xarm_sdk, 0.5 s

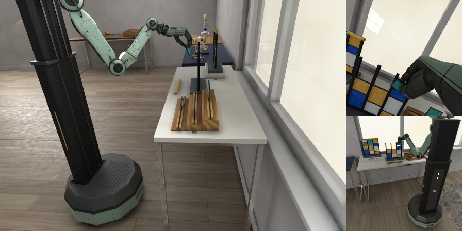R 606 371 1129, 41 27 -87, 90 5 44, 1, tips 20 46 148, 27 66 150, 5 66 149, -16 65 145. Base. Camera 876 -1089 1381, -23 86 -46, 97 23 -5
arm.set_servo_cartesian([606.0, 371.0, 1129.4, 153.4, -13.0, 99.8])
arm.set_gripper_position(6)
arm.move_thumb(19.9, 46.0, 148.3)
arm.move_index(26.9, 65.9, 150.2)
arm.move_middle(5.1, 66.0, 148.9)
arm.move_ring(-16.3, 64.8, 145.2)
base.move(0.0, 0.0, 0.0)

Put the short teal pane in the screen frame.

arm.set_servo_cartesian([629.1, 467.8, 1166.1, 166.3, -7.7, 98.2])
arm.set_gripper_position(0)
arm.move_thumb(20.5, 62.5, 142.3)
arm.move_index(26.1, 54.5, 146.3)
arm.move_middle(5.1, 64.0, 147.9)
arm.move_ring(-15.9, 63.9, 145.0)
